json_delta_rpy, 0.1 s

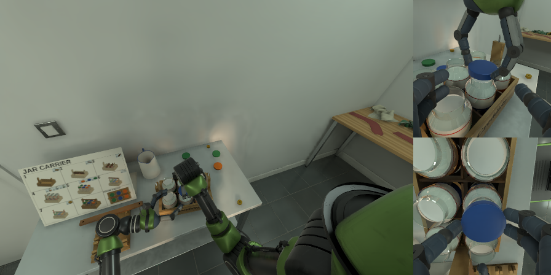R 509 -60 152, 0 7 -100, -100 0 0, 51, tips 0 -33 145, 12 35 146, -12 34 147. L 470 7 158, 49 -85 -21, -87 -50 0, 85, tips 0 52 146, 12 -51 147, -12 -51 147. Base. Head -20 41. Camera 112 -29 808, 71 -26 -65, -34 -94 0

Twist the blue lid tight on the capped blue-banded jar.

{"right": {"grip": 0.28}}
